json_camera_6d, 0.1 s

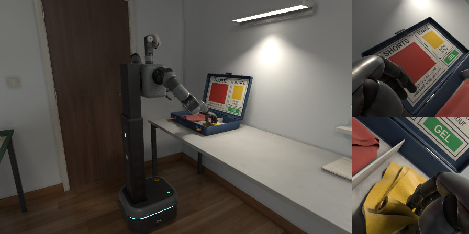R 296 63 1752, 9 95 31, 84 -24 49, 18, tips 17 34 121, 25 68 124, 6 69 124, -14 67 121. L -33 -203 2113, 64 76 11, -76 60 25, 40, tips 16 -18 124, 26 -75 125, 6 -75 125, -15 -76 121. Base. Camera 561, 0 -97 -26
{"right": {"position": [0.296, 0.063, 1.752], "rotation": [-0.534, -0.218, 0.817, 0.841, -0.240, 0.485], "gripper": 0.018, "thumb": [0.017, 0.034, 0.121], "index": [0.025, 0.068, 0.124], "middle": [0.006, 0.069, 0.124], "ring": [-0.014, 0.067, 0.121]}, "left": {"position": [-0.033, -0.203, 2.113], "rotation": [-0.122, 0.248, -0.961, -0.757, 0.603, 0.252], "gripper": 0.040, "thumb": [0.016, -0.018, 0.124], "index": [0.026, -0.075, 0.125], "middle": [0.006, -0.075, 0.125], "ring": [-0.015, -0.076, 0.121]}, "base": [0.000, 0.000, 0.000]}

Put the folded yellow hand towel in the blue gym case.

{"right": {"position": [0.292, 0.061, 1.749], "rotation": [-0.533, -0.219, 0.817, 0.842, -0.236, 0.486], "gripper": 0.000, "thumb": [0.019, 0.053, 0.114], "index": [0.025, 0.057, 0.121], "middle": [0.006, 0.063, 0.122], "ring": [-0.014, 0.065, 0.121]}, "left": {"position": [-0.033, -0.204, 2.113], "rotation": [-0.122, 0.248, -0.961, -0.757, 0.603, 0.252], "gripper": 0.041, "thumb": [0.016, -0.019, 0.124], "index": [0.026, -0.075, 0.124], "middle": [0.006, -0.075, 0.125], "ring": [-0.015, -0.075, 0.121]}, "base": [0.000, 0.000, 0.000]}
